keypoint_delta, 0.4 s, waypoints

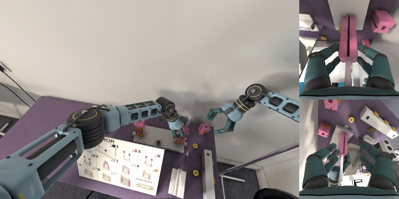R 314 568 287, -48 86 -16, 30 -1 -95, 57, tips 18 -37 131, 19 37 131, -19 36 131, -19 -36 131. L 173 637 287, 50 86 -12, 23 0 97, 38, tips 18 26 131, 19 -29 131, -19 -28 131, -19 26 131. Base. Head -2 52. Camera 1546, 0 79 62, 100 0 0

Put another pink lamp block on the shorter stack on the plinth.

R500500500499500505502500496i500500500m500500500r500500500 L501501500504501520494500478t500511500i500490500m500491500r500510500 B500500500
